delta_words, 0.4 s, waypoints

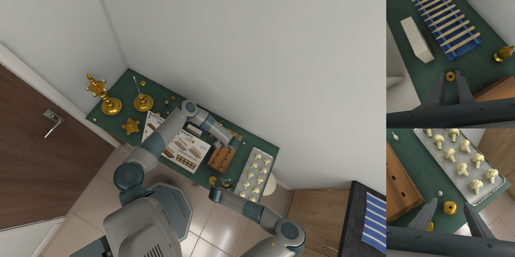R 322 1155 32, 47 87 15, 31 0 -95, 68. L 238 1204 375, -30 87 40, 79 -1 62, 24. Base. Camera 1227, 8 94 34, 100 -9 0

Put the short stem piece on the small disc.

R right 0 L left 52 up 151 away 25 tipaway 0 close 23 B500500500
